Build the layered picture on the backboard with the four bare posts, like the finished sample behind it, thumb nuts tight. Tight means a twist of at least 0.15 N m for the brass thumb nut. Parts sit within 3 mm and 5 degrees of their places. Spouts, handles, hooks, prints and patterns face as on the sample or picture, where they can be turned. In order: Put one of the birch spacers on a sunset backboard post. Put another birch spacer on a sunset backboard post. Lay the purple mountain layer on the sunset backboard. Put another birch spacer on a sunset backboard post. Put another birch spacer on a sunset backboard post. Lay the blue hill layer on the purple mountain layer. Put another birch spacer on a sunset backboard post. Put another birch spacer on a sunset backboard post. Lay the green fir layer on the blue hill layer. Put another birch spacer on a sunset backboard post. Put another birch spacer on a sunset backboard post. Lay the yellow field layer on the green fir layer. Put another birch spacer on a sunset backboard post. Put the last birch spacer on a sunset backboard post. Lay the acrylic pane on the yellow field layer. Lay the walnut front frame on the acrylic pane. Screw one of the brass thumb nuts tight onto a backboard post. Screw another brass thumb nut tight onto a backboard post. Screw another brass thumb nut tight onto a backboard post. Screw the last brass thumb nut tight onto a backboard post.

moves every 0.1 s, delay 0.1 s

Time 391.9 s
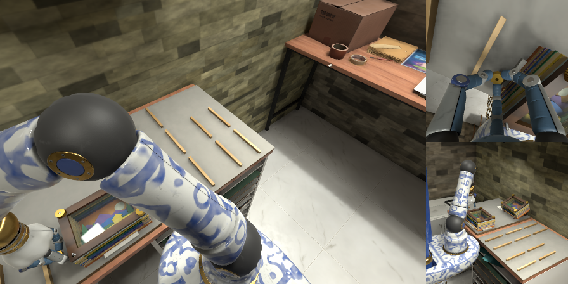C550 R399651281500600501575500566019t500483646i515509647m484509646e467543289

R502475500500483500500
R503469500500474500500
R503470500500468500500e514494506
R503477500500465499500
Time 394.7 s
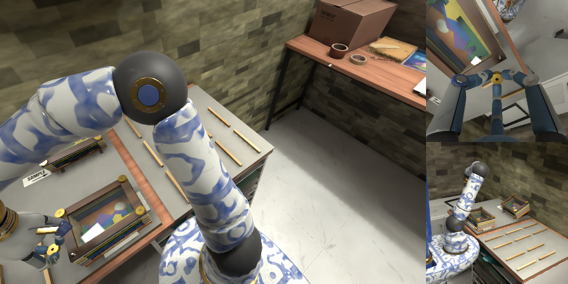C550 R409631280500600500472500404019t500483646i515509647m484509646e480543310

R504498500500464500500
R504498500500465500500
R504499500500465500500
R503499499500464499500
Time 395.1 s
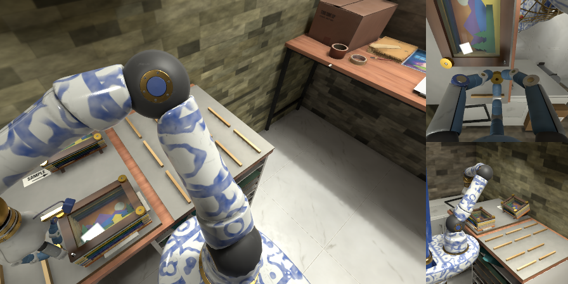C550 R410630279500600500527500404019t500483646i515509647m484509646e480546316

R504499500500464499500
R504499500500464500500
R504499499500464500500e496513517
R503499499500464500500e495515517
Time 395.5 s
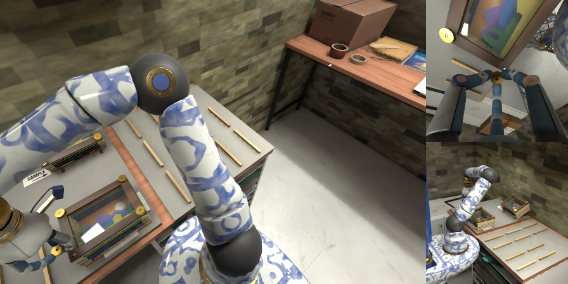C550 R412630279500600500574500433019t500483646i515509647m484509646e478551323

R503499500500464500500
R504498500500465500500
R504498500500464500500
R503499500500464500500
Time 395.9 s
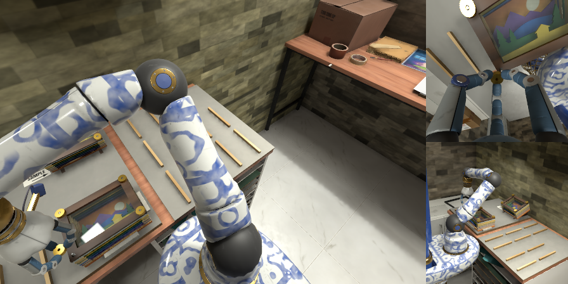C550 R413629279500600500598500482019t500483646i515509647m484509646e477557329

R503499500500464500500
R504499499500464500500
R504499499500465499500e493517512
R503498500500468499500t499508497i489494494m511492494e493516510
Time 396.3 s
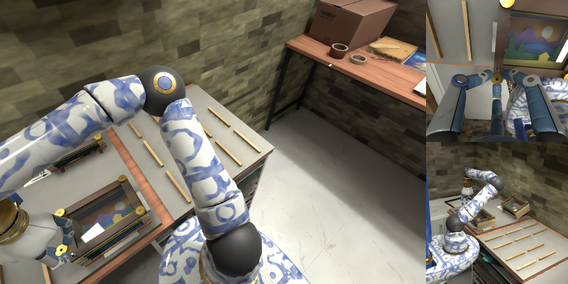C550 R415629279500600500593500536019t500483646i515509647m484509646e474564335

R502499500500476500500
R502500500500485500500
R501499499500493500500
hold
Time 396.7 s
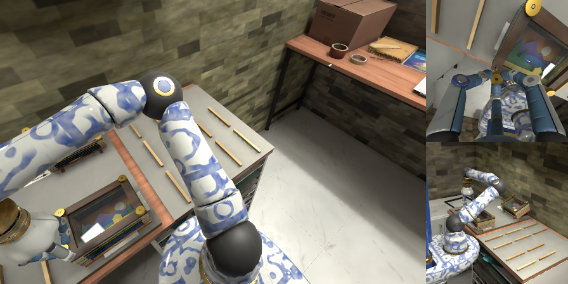C550 R416628279500600500581500559019t500482647i514508646m484508646e473567336

R500500500500500500500
hold
hold
R501503500t499509496i490494495m512494494
R501508500
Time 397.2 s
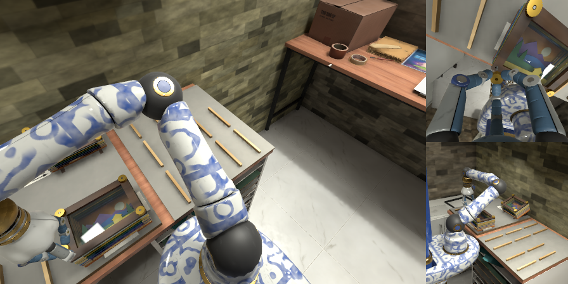C550 R416629279500600500581500559019t500482647i514508646m484508646e473567337

R500513500
R500515500
R500514500
R500510500
